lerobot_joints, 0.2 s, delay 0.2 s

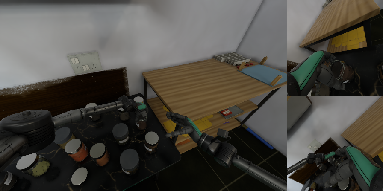R joints -6 61 -28 118 30 9 98, 424 -116 909, 18 97 -16, 98 -19 0, 96, tips 15 -12 123, 21 105 124, 4 106 125, -12 107 122, -28 105 102. L joints 70 22 -92 68 59 -35 20, 584 12 760, 0 0 -100, -79 61 0, 91, tips 15 6 124, 21 -100 125, 4 -100 125, -13 -100 122, -27 -97 106. Torso joints 273. Base. Head 0 36. Camera 129 0 1336, 76 0 -65, 0 -100 0
{"right_j1.pos": -5.7, "right_j2.pos": 60.8, "right_j3.pos": -27.8, "right_j4.pos": 118.3, "right_j5.pos": 29.6, "right_j6.pos": 8.6, "right_j7.pos": 98.1, "right_grip.pos": 100, "right_thumb_x.pos": 15.0, "right_thumb_y.pos": -12.1, "right_thumb_z.pos": 123.0, "right_index_x.pos": 20.6, "right_index_y.pos": 105.2, "right_index_z.pos": 124.3, "right_middle_x.pos": 3.7, "right_middle_y.pos": 106.0, "right_middle_z.pos": 125.2, "right_ring_x.pos": -12.5, "right_ring_y.pos": 107.0, "right_ring_z.pos": 121.8, "right_little_x.pos": -28.2, "right_little_y.pos": 104.7, "right_little_z.pos": 102.0, "left_j1.pos": 69.8, "left_j2.pos": 22.2, "left_j3.pos": -91.9, "left_j4.pos": 68.3, "left_j5.pos": 59.2, "left_j6.pos": -35.1, "left_j7.pos": 20.1, "left_grip.pos": 94, "left_thumb_x.pos": 15.1, "left_thumb_y.pos": 5.8, "left_thumb_z.pos": 124.3, "left_index_x.pos": 21.1, "left_index_y.pos": -100.0, "left_index_z.pos": 125.4, "left_middle_x.pos": 4.5, "left_middle_y.pos": -99.6, "left_middle_z.pos": 125.2, "left_ring_x.pos": -12.5, "left_ring_y.pos": -100.0, "left_ring_z.pos": 121.8, "left_little_x.pos": -26.9, "left_little_y.pos": -96.8, "left_little_z.pos": 106.1, "t1.pos": 273.4, "forward.pos": 0.0, "left.pos": 0.0, "turn_left.pos": 0.0, "pan.pos": -0.1, "tilt.pos": 35.5}

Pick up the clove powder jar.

{"right_j1.pos": -5.7, "right_j2.pos": 60.8, "right_j3.pos": -27.8, "right_j4.pos": 118.3, "right_j5.pos": 29.6, "right_j6.pos": 8.6, "right_j7.pos": 98.1, "right_grip.pos": 100, "right_thumb_x.pos": 15.1, "right_thumb_y.pos": -12.4, "right_thumb_z.pos": 122.9, "right_index_x.pos": 20.6, "right_index_y.pos": 105.4, "right_index_z.pos": 124.3, "right_middle_x.pos": 3.7, "right_middle_y.pos": 105.7, "right_middle_z.pos": 125.4, "right_ring_x.pos": -12.2, "right_ring_y.pos": 106.9, "right_ring_z.pos": 121.1, "right_little_x.pos": -27.9, "right_little_y.pos": 105.4, "right_little_z.pos": 101.4, "left_j1.pos": 69.7, "left_j2.pos": 22.1, "left_j3.pos": -91.9, "left_j4.pos": 68.0, "left_j5.pos": 59.0, "left_j6.pos": -35.0, "left_j7.pos": 20.1, "left_grip.pos": 80, "left_thumb_x.pos": 15.1, "left_thumb_y.pos": -3.2, "left_thumb_z.pos": 124.3, "left_index_x.pos": 21.1, "left_index_y.pos": -91.5, "left_index_z.pos": 125.4, "left_middle_x.pos": 4.5, "left_middle_y.pos": -91.1, "left_middle_z.pos": 125.2, "left_ring_x.pos": -12.5, "left_ring_y.pos": -92.0, "left_ring_z.pos": 121.8, "left_little_x.pos": -27.9, "left_little_y.pos": -88.2, "left_little_z.pos": 108.6, "t1.pos": 273.5, "forward.pos": 0.0, "left.pos": -0.1, "turn_left.pos": 0.0, "pan.pos": 0.0, "tilt.pos": 35.5}
